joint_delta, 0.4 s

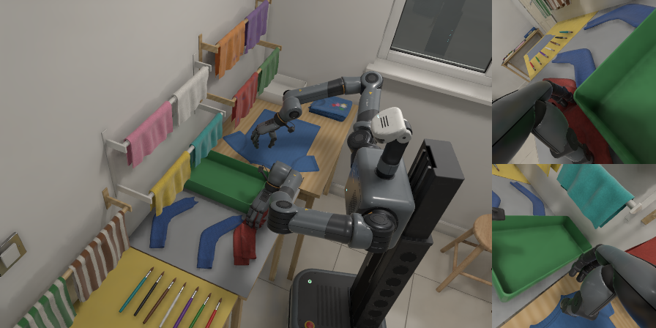R joints 62 121 -73 120 -80 37 -168, 469 -357 162, -1 0 -100, 100 9 -1, 40, tips 17 18 123, 26 75 125, 6 75 124, -15 76 121. L joints 89 17 -95 102 74 -103 164, 456 -67 20, -1 -2 -100, -51 -86 3, 91, tips 17 5 124, 28 -99 125, 6 -105 124, -17 -99 121. Torso joints 548. Base. Camera 465 1039 1346, 4 -73 -68, -99 -12 7

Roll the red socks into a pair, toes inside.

R502502501500504503498501t500500500i500500500m500500500r500500500 L527513501541505495490481t500492500i499510500m500512500r501511500 T498 B500500500
